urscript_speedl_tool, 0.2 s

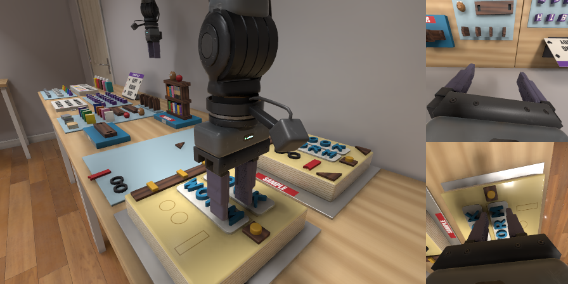R 26 203 261, 0 100 0, -76 0 -65, 40. L -307 20 1224, 0 100 0, -50 0 87, 94. Base. Camera 287, 0 39 92, 100 1 0

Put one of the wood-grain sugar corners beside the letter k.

speedl(in_tool([-0.112, -0.106, -0.057, 0.00, 0.00, -0.23]), a=5) # right
rq_move(147) # right
speedl(in_tool([0.000, 0.000, 0.000, 0.00, 0.00, 0.00]), a=5) # left
rq_move(0) # left
set_base([0.000, 0.000, 0.00])
